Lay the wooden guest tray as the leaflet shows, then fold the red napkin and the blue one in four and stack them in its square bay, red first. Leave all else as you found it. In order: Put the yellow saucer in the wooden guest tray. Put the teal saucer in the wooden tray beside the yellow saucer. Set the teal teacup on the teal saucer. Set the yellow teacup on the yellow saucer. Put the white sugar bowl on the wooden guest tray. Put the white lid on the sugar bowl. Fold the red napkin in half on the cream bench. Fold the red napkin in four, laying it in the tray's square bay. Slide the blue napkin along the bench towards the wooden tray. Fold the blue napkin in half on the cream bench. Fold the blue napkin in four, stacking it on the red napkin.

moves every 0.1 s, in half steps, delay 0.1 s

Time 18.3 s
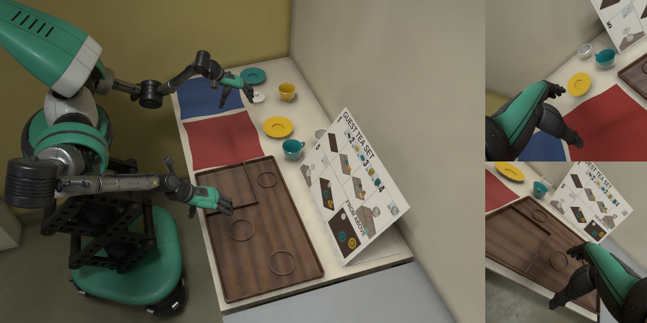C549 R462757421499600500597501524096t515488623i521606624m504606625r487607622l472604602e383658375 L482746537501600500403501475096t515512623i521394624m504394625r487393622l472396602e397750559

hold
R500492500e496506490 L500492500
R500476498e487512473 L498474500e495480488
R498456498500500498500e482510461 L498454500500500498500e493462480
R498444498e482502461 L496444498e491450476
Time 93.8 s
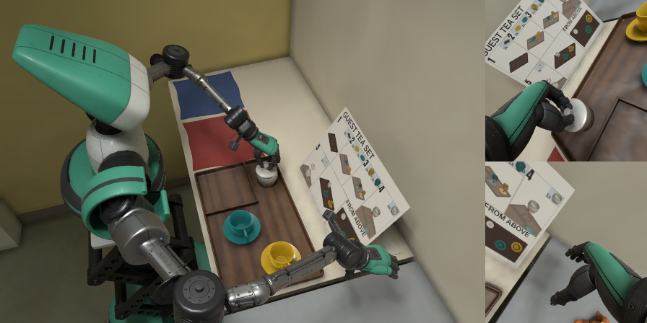C549 R569747365500600500597500526090t515494624i521599626m504599625r487599622l472600605e472682318 L509767473500600500403500526009t515468624i521443625m504443626r487450622l472448609e430704545

L498510500
L498512500
L498498500
hold
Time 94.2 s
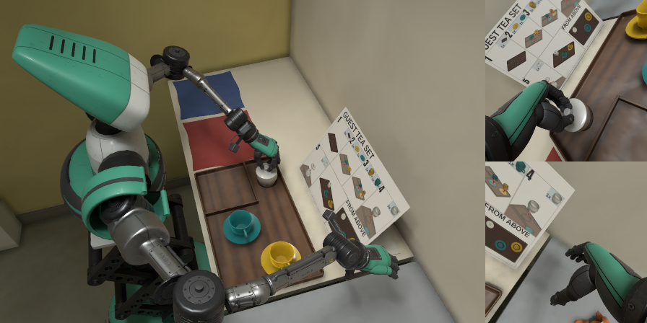C549 R569747365500600500597500526090t515494624i521599626m504599625r487599622l472600605e472682318 L509768473500600500403500526009t515468624i521443625m504444625r487450622l472448609e430705545

hold
hold
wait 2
R490502516502504500500t500503500i500498500m500497500r500498500 Lt501492498i500505499m500504499
R480508536502508500500t500509500i500492500m500491500r500492500l500496502 L500496500t500498500i500501500m500501500
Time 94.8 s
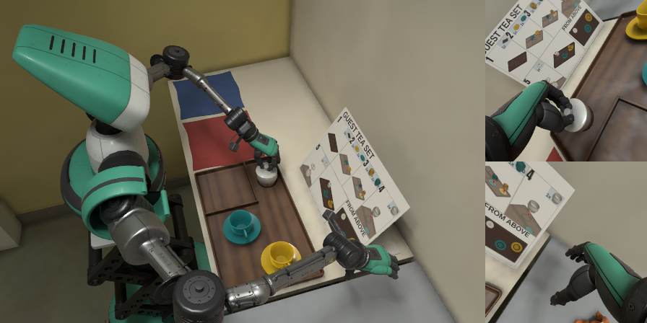C549 R569747365500600500597500526090t515494624i521599626m504599625r487599622l472600605e472682318 L509767473500600500403500526009t515468624i521443625m504443625r487451622l472448609e430704545

R467514558504512501500t500512500i500490499m500488500r500489500l500493503 L503480505t500501500i500499500m500499500r500499500l500499500
R457518572504514499500t500511500i500491499m500488500r500489500l501492503 L511462517498498500500t500501500r500498500l500498500
R451520583504516499500t500511500i500490500m500488500r500489500l501491503 L530462548496490499500t500502499i500498499m500498499r500497500l500497500
R450520587506516499500t500511500i500488500m500490500r500489500l500490502 L549476576492484500500t500502500i500498500m500497500r500497500l500497500
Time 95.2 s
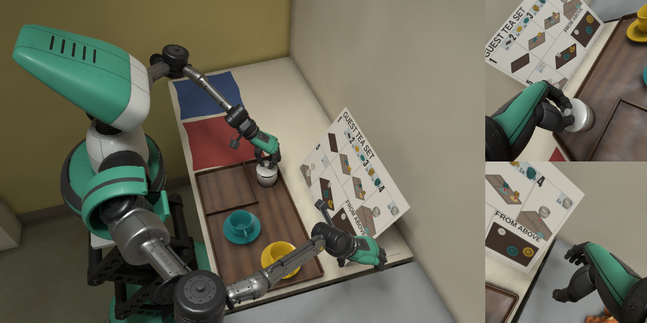C549 R563749375501600503598499519067t515506625i521589625m504587625r487589622l472593608e472682319 L509764475500600499403500526013t515470625i521442626m504442626r487450622l472447609e430703545

R449520589506516501500t500503500i500497500m500500499r500494500l500491501e524494522 L560486591490482500500t500505500i500493500m500492500r500492500l500493500
R449522589506518501500t500499500i500499500m500499500r500499500l500499500e530494529 L560488589488482499500t500509500i500488500m500488500r500484500l500482500
R451520590506518499500t500503500i500497500m500497500r500498500l500497500e533494534 L548490572490484498500t500506500
R450524585506518501500t500503500i500496500m500498500l500496500 L534492551494488499500
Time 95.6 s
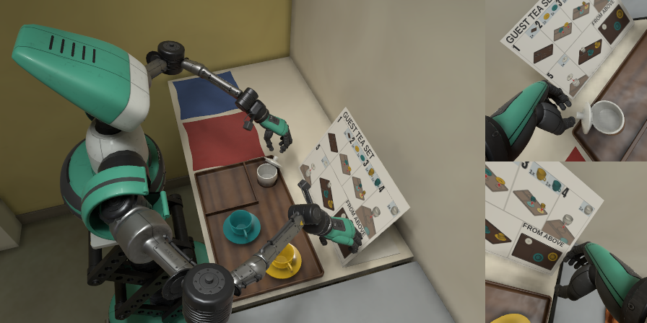C549 R553753392502600506600498507054t515513625i521581625m504581625r487579622l473583610e477682323 L520760490500600493401501514025t515475625i521435625m504434626r487440622l472438610e427701547

R453518582506516501500t500501500i500498500m500499500l500499500 L519492527r500494500l500496500
R454520576506516501500t500501500i500499500m500499500l500498500 L506500510500498500500
R464514562504512499500t501506499i500497500m500497500 Ll500499500
R476510544502508500500t500502500i500499500m500500501e522500529
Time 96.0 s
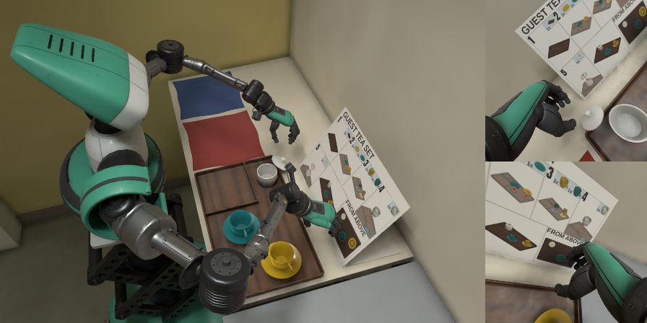C549 R544758409502600509600498495048t515515625i521578625m504578625r487577622l472581610e484683331 L525759497501599490400502509034t515478625i521429625m504429625r487429622l472426610e427700547

R487506522502504500500m500499500e514496521
Rm500501500e505498507
R500498500m500500499 L500496500
hold
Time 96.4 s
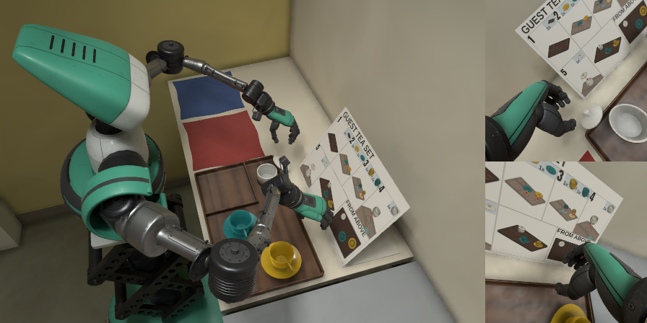C549 R540759415503599511600498491045t515517625i521577625m504577625r487577622l472579610e487683335 L525759497501600490400502509034t515478625i521429625m504429625r487429622l472426609e427700547

hold
Rm500500501
hold
B497501503
B488505512
B474510526
